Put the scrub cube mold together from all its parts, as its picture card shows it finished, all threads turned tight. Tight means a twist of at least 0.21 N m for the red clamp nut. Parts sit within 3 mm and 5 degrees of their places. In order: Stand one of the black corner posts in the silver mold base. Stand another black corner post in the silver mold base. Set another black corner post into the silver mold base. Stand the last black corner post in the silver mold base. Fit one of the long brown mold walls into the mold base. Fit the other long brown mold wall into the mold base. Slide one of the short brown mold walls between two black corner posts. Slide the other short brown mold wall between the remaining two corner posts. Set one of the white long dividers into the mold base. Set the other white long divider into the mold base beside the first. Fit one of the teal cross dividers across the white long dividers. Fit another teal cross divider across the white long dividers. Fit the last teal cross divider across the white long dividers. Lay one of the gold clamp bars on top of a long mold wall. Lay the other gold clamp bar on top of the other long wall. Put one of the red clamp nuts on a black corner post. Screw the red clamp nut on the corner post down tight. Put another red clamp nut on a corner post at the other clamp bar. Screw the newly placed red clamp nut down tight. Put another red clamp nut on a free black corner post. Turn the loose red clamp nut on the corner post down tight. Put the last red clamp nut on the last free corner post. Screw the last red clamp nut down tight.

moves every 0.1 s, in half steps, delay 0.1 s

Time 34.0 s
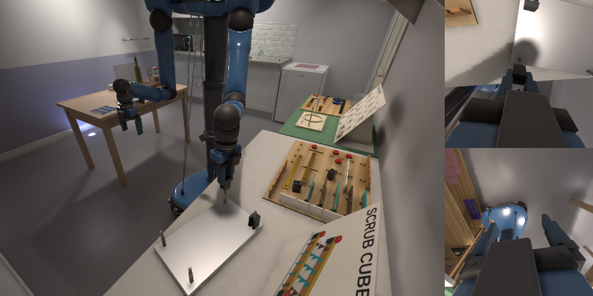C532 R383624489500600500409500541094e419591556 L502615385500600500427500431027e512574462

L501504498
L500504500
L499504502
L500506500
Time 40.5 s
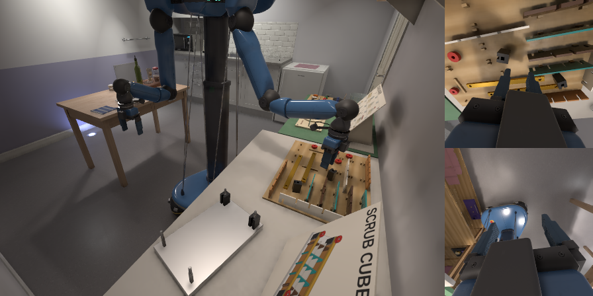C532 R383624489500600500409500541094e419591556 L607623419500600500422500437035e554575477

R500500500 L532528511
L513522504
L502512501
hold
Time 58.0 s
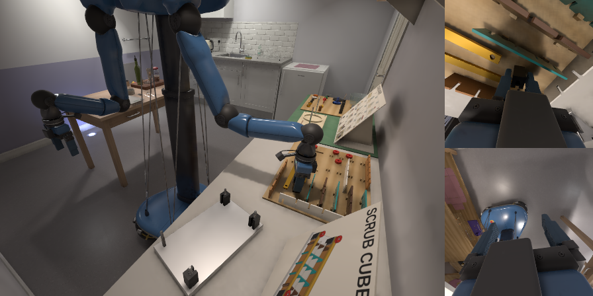C532 R330624441500600500410500543094e367591507 L573638402500600500476500403032e503580442

hold
hold
hold
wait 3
L498484499
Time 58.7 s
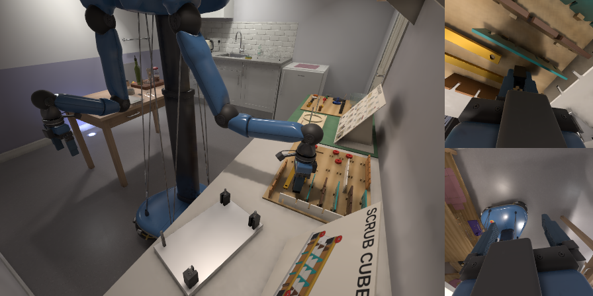C532 R330624441500600500410500543094e367591507 L573638402500600500476500403023e503580442

L493466496500502500500
L478458490500506500500
L462456481500512500500
L440460469499526502500
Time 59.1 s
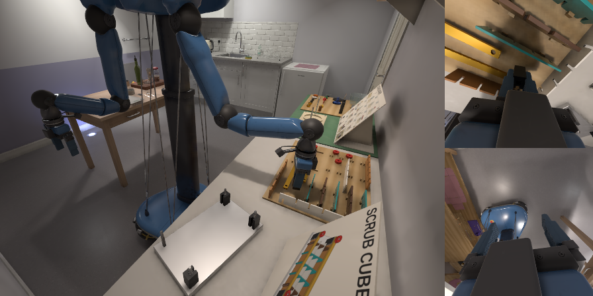C532 R330624441500600500410500543094e367591507 L571632401500600500474500403023e502580442

L424466460499540502500
L416478458500546500500
L422486459500544500500
L440494469501534502500
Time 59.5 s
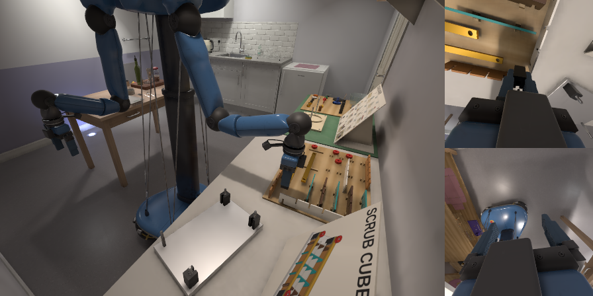C532 R330624441500600500410500543094e367591507 L555624393501600500449500414023e494583441

L457498477501526502500
L466498482499522502500
L464498479498520499500
L446498472500528500500
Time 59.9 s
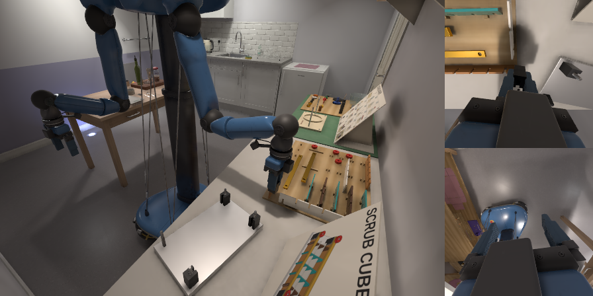C532 R330624441500600500410500543094e367591507 L544623387500600501431500427023e489585441

L427496463500540500500
L417494456500548500500
L411494454499550502500
L407494453499550502500
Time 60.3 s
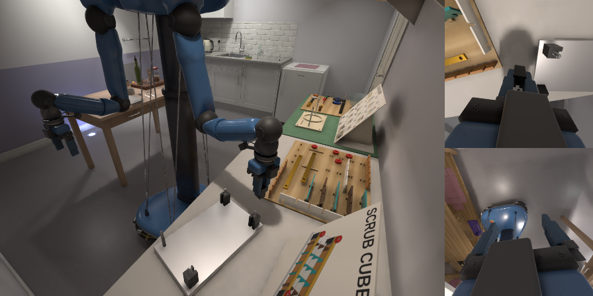C532 R330624441500600500410500543094e367591507 L532623381501600500416501445023e483586441

L408494451499552502500
L410494452499552502500
L410494452499550502500
L408492451500550500500
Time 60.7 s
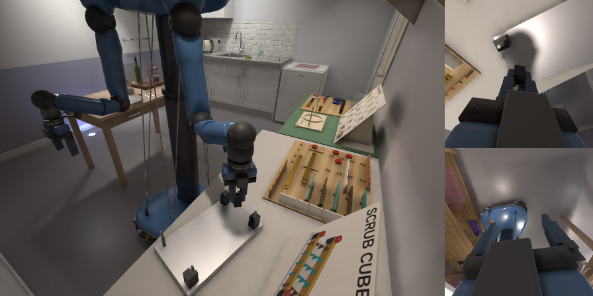C532 R330624441500600500410500543094e367591507 L509621369500600500401500487023e477586438

L408492451500552500500
L409492453499552502500
L410492452499550502500
L410490452499550502500
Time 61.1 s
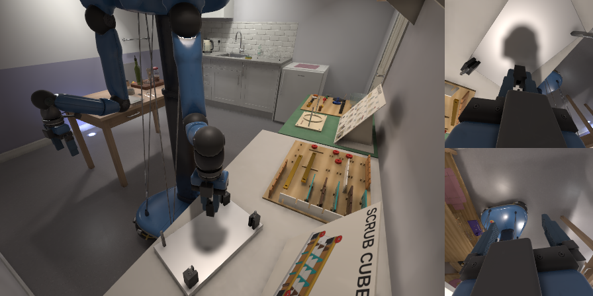C532 R330624441500600500410500543094e367591507 L488620358500600501403500526023e472585433

L409490453499552502500
L413490455498550501500
L421490457498544501500
L437490466500530500500
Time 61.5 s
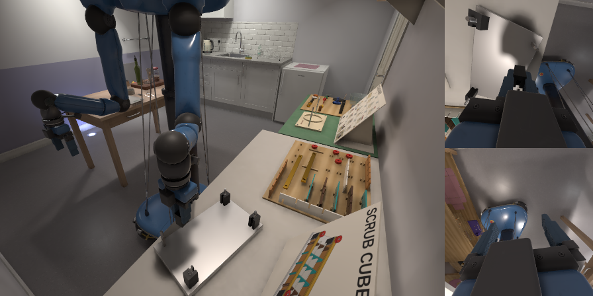C532 R330624441500600500410500543094e367591507 L468618348500600500421500561023e467582424

L455492477500516500500
L473496486
L487498494
L494498498
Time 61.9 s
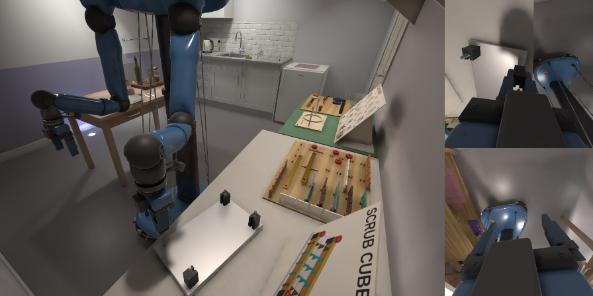C532 R329624441500600500410500543094e367591507 L458617342500600500431500572023e463579419

hold
hold
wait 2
L502498501500502500500
hold
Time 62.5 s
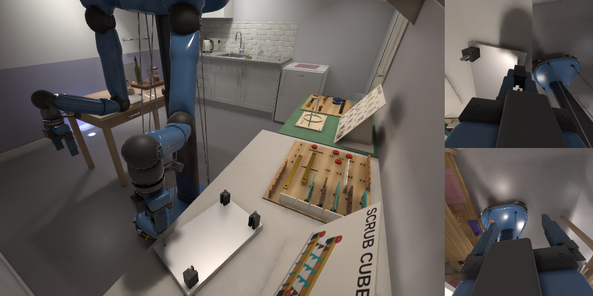C532 R330624441500600500410500543094e367591507 L457616342500600500431500572023e463579419

L502498501500500500500
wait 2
L499500502
hold
L500504500
L500508500
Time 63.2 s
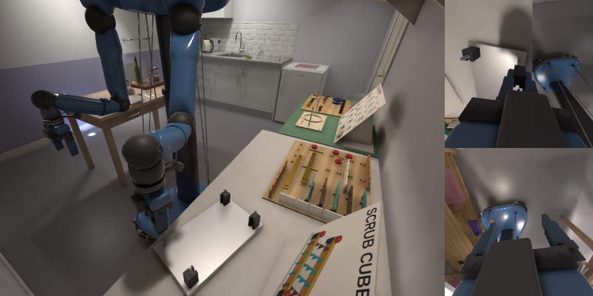C532 R330624441500600500410500543094e367591507 L457616342500600500431500573023e463579419

L500508500
L500506500
L500504500
L499504502
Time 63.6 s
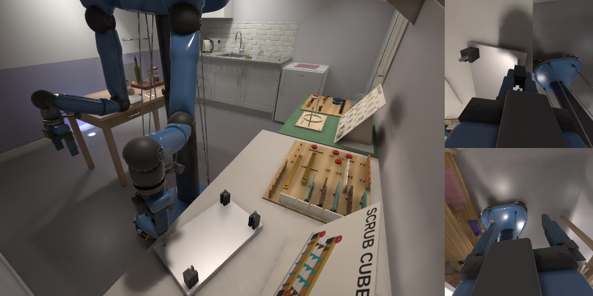C532 R330624441500600500410500543094e367591507 L457618342500600500431500573023e463579419

L499504502
L500504500
L500508500
L500510500
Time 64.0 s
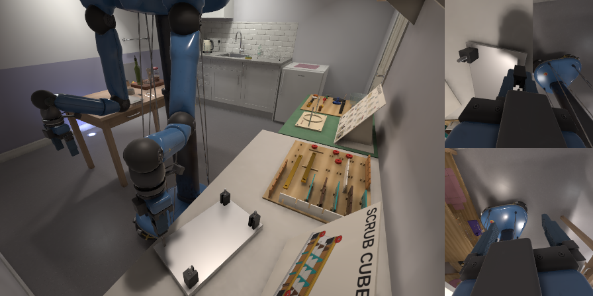C532 R330624441500600500410500543094e367591507 L457619342500600500431500573023e463579419

L500510500
L500508500
L500508500
L500510500
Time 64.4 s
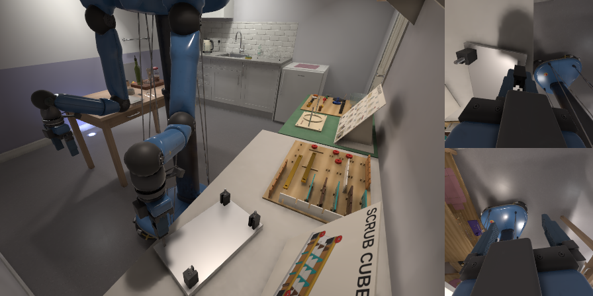C532 R330624441500600500410500543094e367591507 L457621342500600500431500573023e463580420

L500510500
L500510500
L500510500
L500510500
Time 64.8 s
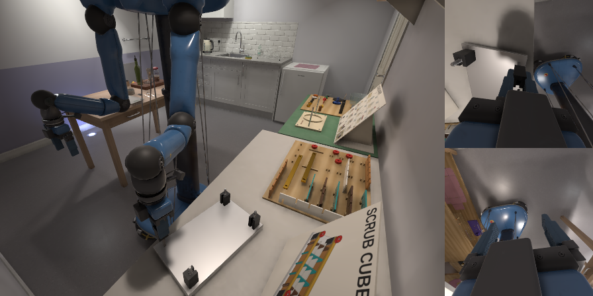C532 R330624441500600500410500543094e367591507 L457624342500600500431500573023e463580420

L499510502
L499510502
L500510500
L500510500
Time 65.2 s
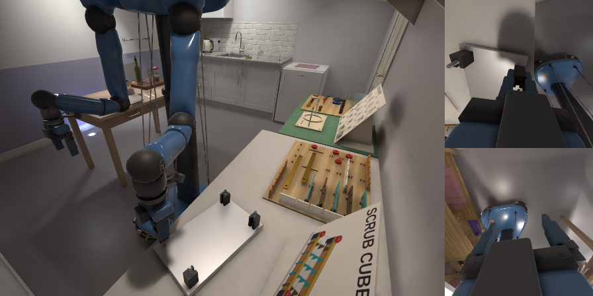C532 R330624441500600500410500543094e367591507 L457626342500600500431500573023e463580421

L500510500
L500510500
L500510500
L500510500
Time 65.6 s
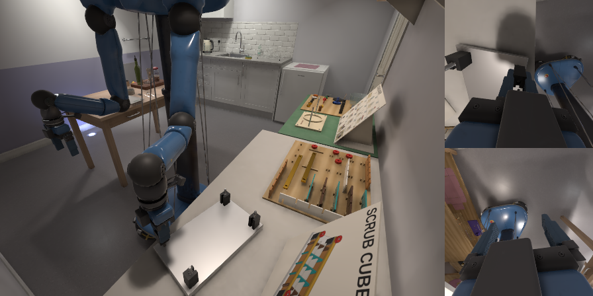C532 R330624441500600500410500543094e367591507 L457628342500600500431500573023e463580421

L500510500
L500510500
L500510500
L500510500
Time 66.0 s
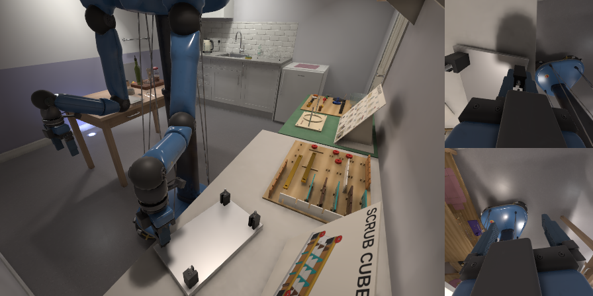C532 R330624441500600500410500543094e367591507 L457631342500600500431500573023e463580421

L499510502
L499510502
L500510500
L500510500
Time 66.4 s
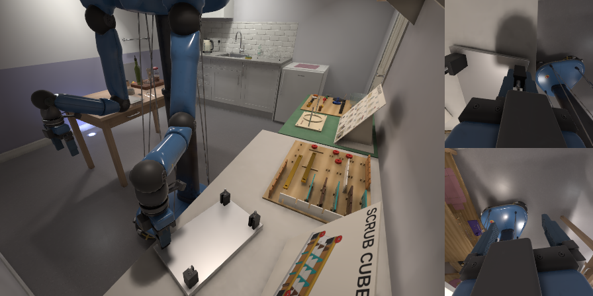C532 R330624441500600500410500543094e367591507 L457634342500600500431500573023e463580421

L500508500
L500506500
hold
hold
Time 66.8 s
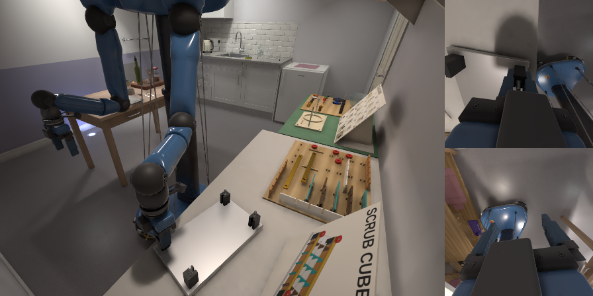C532 R330624441500600500410500543094e367591507 L457635342500600500431500573023e463580421

L500504500500500500510
L500504500500500500508
hold
hold
hold
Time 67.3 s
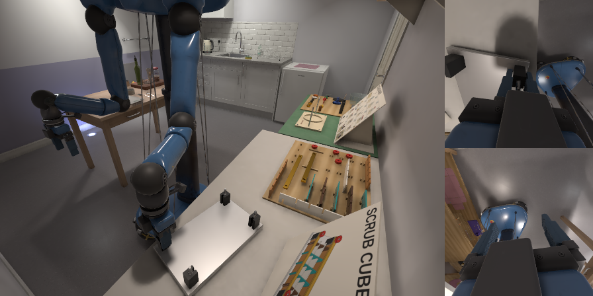C532 R330624441500600500410500543094e367591507 L457635342500600500431500573033e463580422

hold
L500496500
L500480500
L500462500
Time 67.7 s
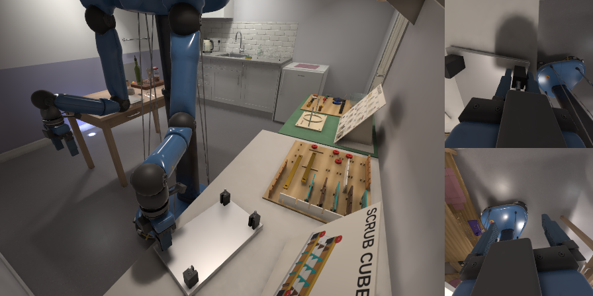C532 R330624441500600500410500543094e367591507 L457635342500600500431500573031e463581422

L500446500
L501440502
L509456505
L520480510
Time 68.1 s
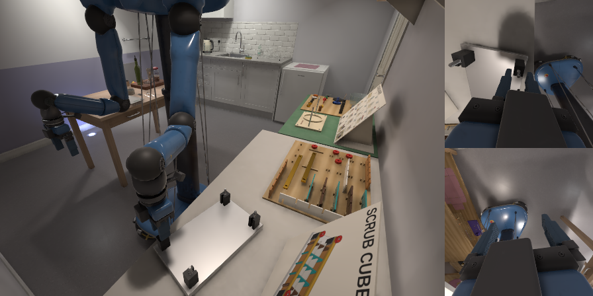C532 R330624441500600500410500543094e367591507 L457624342500600499431500573031e463580421

L542494520
L565498529
L583498538
L595500546
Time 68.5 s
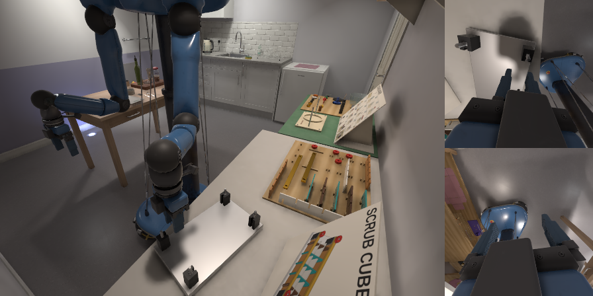C532 R329624441500600500410500543094e367591507 L466622346500600500431500573031e466582424

L599500547
L597500548500500500483
L596500550
L596498550
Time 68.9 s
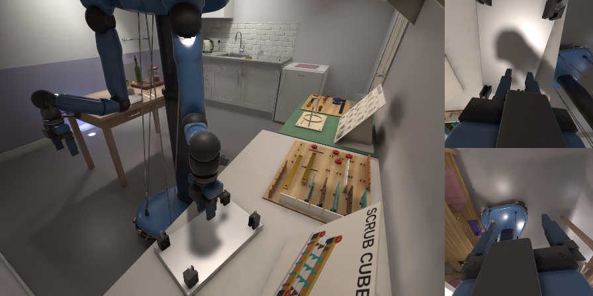C532 R330624441500600500410500543094e367591507 L490622357499600499431500573031e472585432

L597498553502496499500
L595500552502492499500
L595500554501490498500
L594500556501488498500
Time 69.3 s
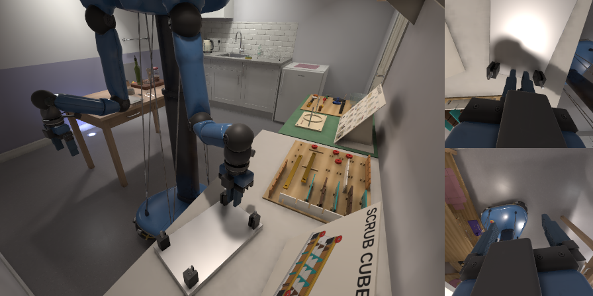C532 R330624441500600500410500543094e367591507 L511622369499600500429499570014e478586437

L591498559501488498500
L589498561501488498500
L588500562501488498500
L585500566500490500500
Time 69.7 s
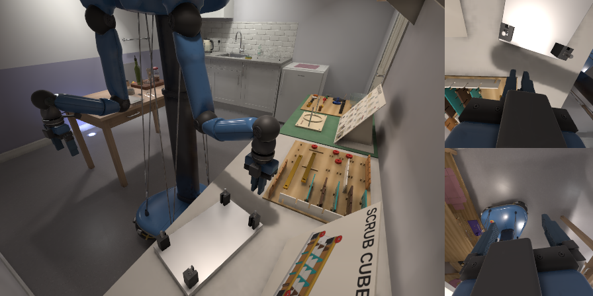C532 R330624441500600500410500543094e367591507 L532622382500600500422500563014e483586441

L582498571500490500500
L576498576501488498500
L564500574502490499500
L551500570502492499500
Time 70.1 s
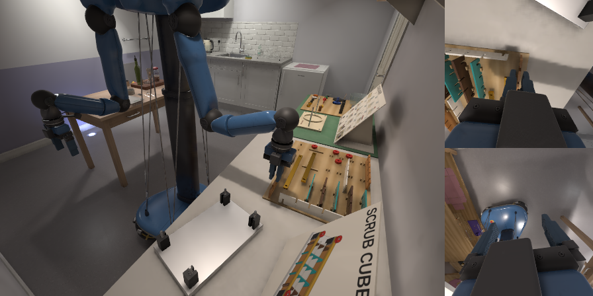C532 R330624441500600500410500543094e367591507 L549622398500600500417500556014e488586445

L532500555501492498500
L518500540
L514506539500496500500
L515514544502496501500
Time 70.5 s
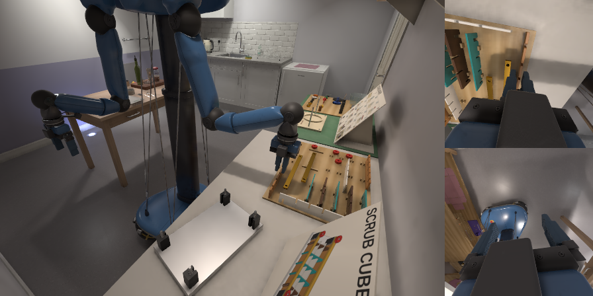C532 R330624441500600500410500543094e367591507 L556622409500600500415500553014e490586448

L512524537
L508532523500498500500
L505528512
L501516504
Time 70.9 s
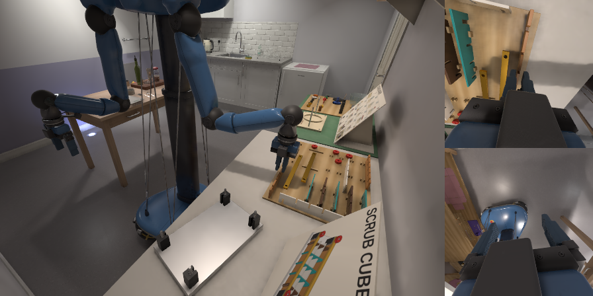C532 R330624441500600500410500543094e367591507 L558628416499600500414499551014e489587451

hold
hold
L500500500
hold
L500502500
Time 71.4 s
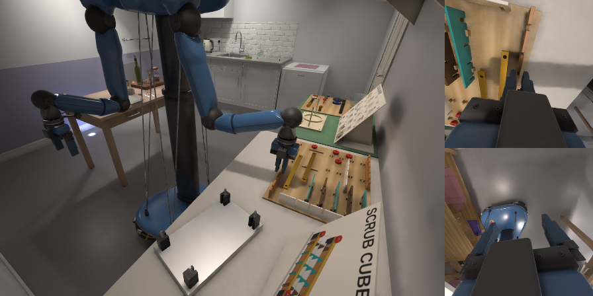C532 R330624441500600500410500543094e367591507 L558629417500600500414500551014e489587452

L500510500
L500518500
L500524500
L500526500
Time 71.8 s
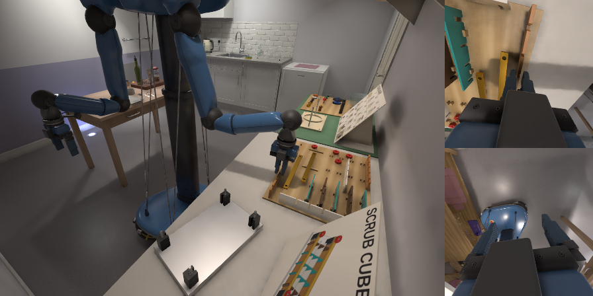C532 R330624441500600500410500543094e367591507 L559632417500600500414500551014e488587452

L500524500
L500520500
L500512500
L500504500
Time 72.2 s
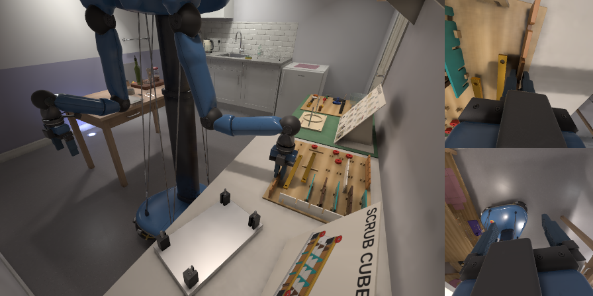C532 R330624441500600500410500543094e367591507 L559637417500600500414500551014e488587452

hold
L500500500501500498486
hold
hold
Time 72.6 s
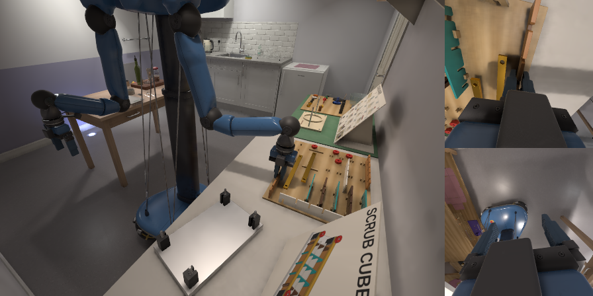C532 R330624441500600500410500543094e367591507 L558637417500600500414500551014e488587452

hold
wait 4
R500496500 L500494500
R500482500e500482500 L500482500e500482500
R500466500e500464500 L500466500e500464500
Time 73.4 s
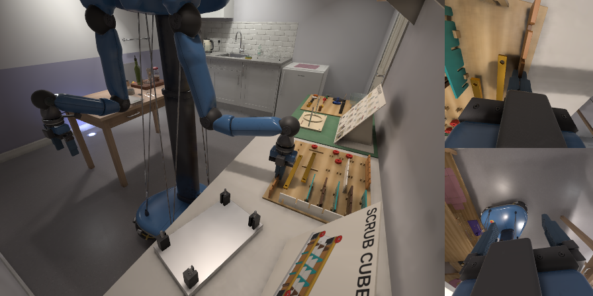C532 R330623441500600500410500543094e367591507 L558637417500600500414500551005e487587452

R500454500e500456500 L500454500e500456500
R499450502e499458498 L499448502e502458501
R500450500e499460498 L500450500e502458501
R500458500e500458500 L500458500e502458501
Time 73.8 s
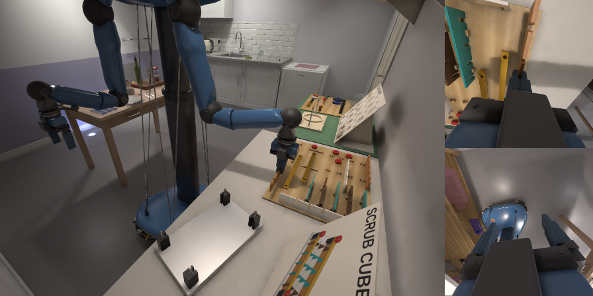C532 R330614441500600500410500543094e367582507 L558628417500600500414500551005e487579452

R500470500e501460502 L500470500e500460500
Re503474505 L500486500e499474502
hold
hold
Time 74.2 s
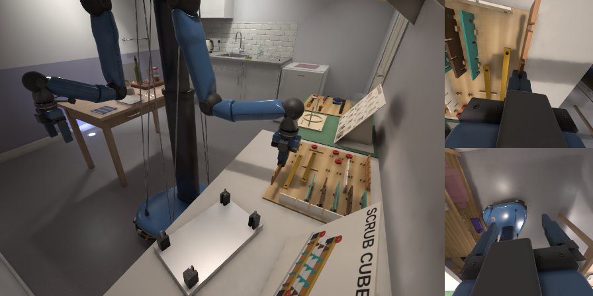C532 R330607441500600500410500543094e367574507 L559621416500600500414500551005e487571452

hold
hold
R500498500 L497486497
L488474492
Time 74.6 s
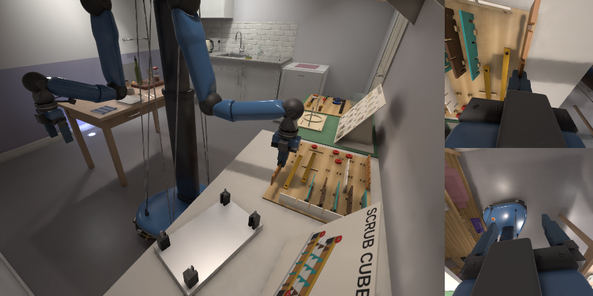C532 R330607441500600500410500543094e367574507 L558621416500600500414500551005e487571452

L470470481499502502500
L451474467499504502500
L432484454500506500500
L420492446500508500500
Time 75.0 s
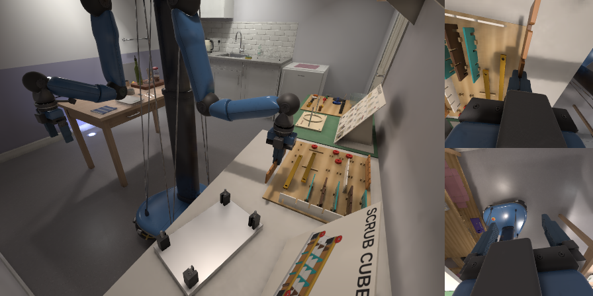C532 R330607441500600500410500543094e367574507 L550615411500600500415500552005e484571452

L413496442498510501500
L413498442498510501500
L414500442500510500500
L414500442499510502500
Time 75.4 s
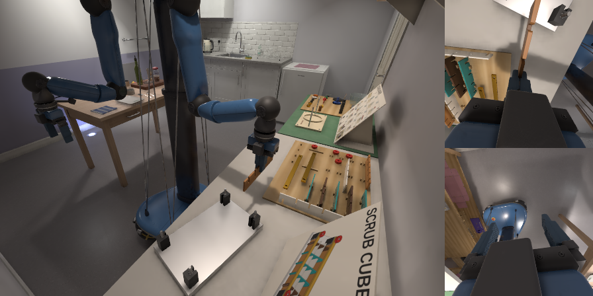C532 R330607441500600500410500543094e367574507 L531614398501600500419501559005e476573453

L413500440499510502500
L413500440499510502500
L415500441499510502500
L415498441498508501500
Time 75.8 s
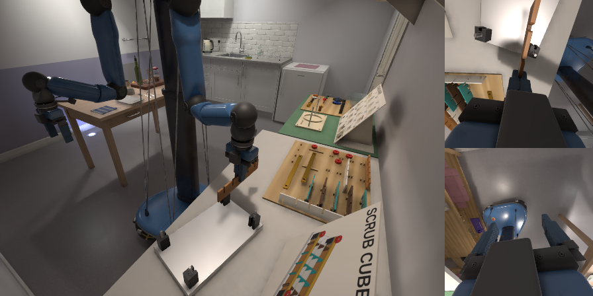C532 R330607441500600500410500543094e367574507 L512615385500600500424500565005e472573453

L415498441498508501500
L413500440500510500500
L415502441500510500500
L418502444499508502500
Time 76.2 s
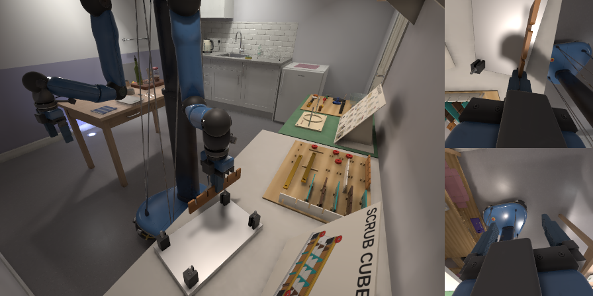C532 R330607441500600500410500543094e367574507 L493615372501600500428501570005e471573448

L434508454499506502500
L454516466
L476522481
L491524493
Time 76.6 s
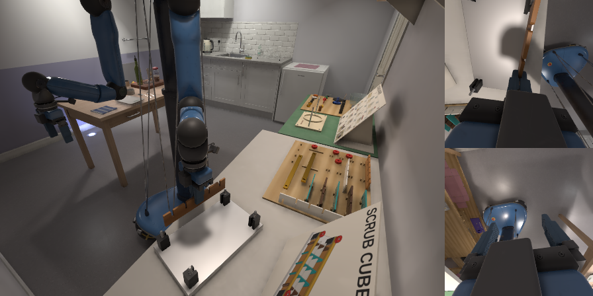C532 R330607441500600500410500543094e367574507 L480617363500600500431500572005e469572442

L498520499
L500514500
hold
hold
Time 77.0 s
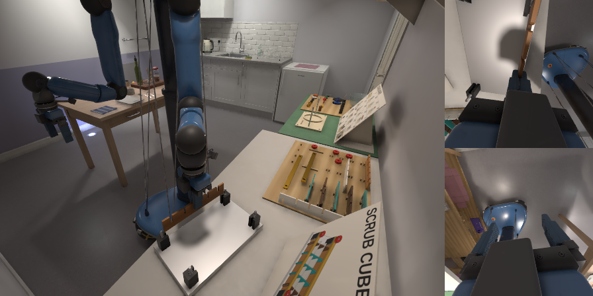C532 R330607441500600500410500543094e367574507 L479621363500600500431500572005e469572442

hold
L502502501498502499500
L502506501
L501508502499502502500
L499510502
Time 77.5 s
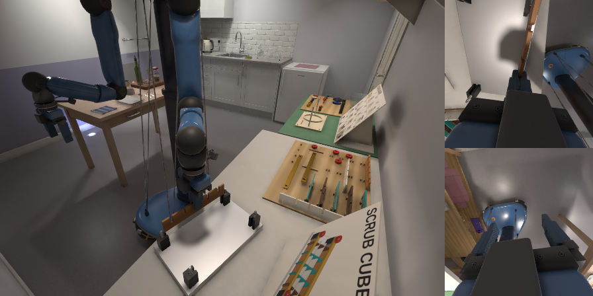C532 R330607441500600500410500543094e367574507 L479622363500600499432501573005e469572442

L500508500500500500500
L500506500
L500504500
L500504500
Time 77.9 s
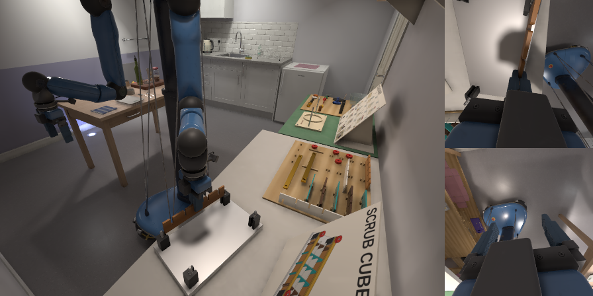C532 R330607441500600500410500543094e367574507 L480624363500600499432500573005e469572443

L500506500
L500508500
L500510500
L500510500
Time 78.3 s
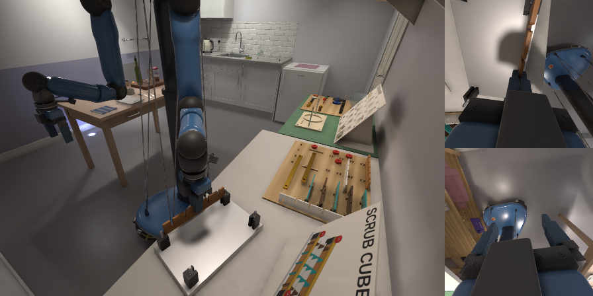C532 R330607441500600500410500543094e367574507 L479626363500600499432501573005e469572443

L500510500
L500510500
L501510502
L501510502
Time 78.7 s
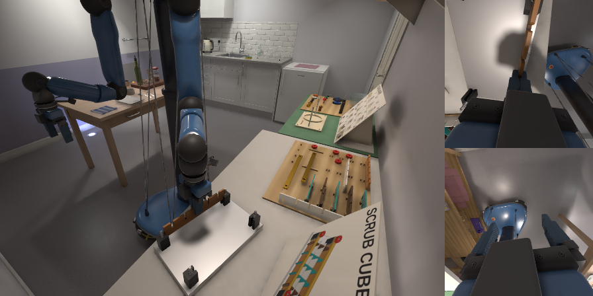C532 R330607441500600500410500543094e367574507 L479628363500600499432500573005e469572443

L500510500
L500510500
L500510500
L500510500
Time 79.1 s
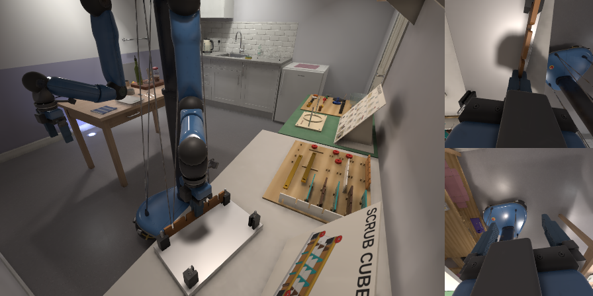C532 R330607441500600500410500543094e367574507 L480631363500600499432500573005e469572443

L500510500
L500510500
L500510500
L500510500
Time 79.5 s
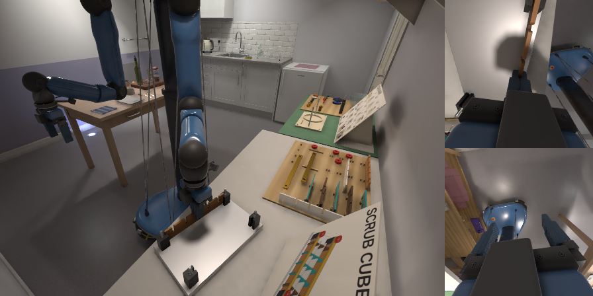C532 R330607441500600500410500543094e367574507 L480633363500600499432501573005e469572443

L500508500
L500506500
L500504500
hold
